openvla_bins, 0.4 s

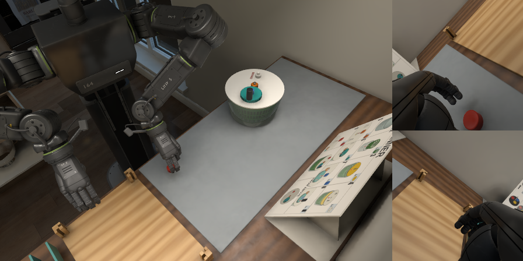R -267 154 702, 10 63 77, 53 62 -58, 59, tips 13 3 105, 18 75 106, 3 75 105, -10 76 102, -24 78 91. L -89 107 909, 10 63 77, -58 -59 56, 50, tips 13 -8 105, 20 -71 106, 6 -71 105, -8 -34 55, -18 -33 50. Base. Camera 804, -10 -64 -77

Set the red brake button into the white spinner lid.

128 128 128 128 128 128 188 128 128 128 128 128 128 128 128 128 128 128 128 128 128 128 128 128 128 133 164 173 160 128 128 128 128 128 128 128 128 128 128 128 128 128 128 128 128 128 128
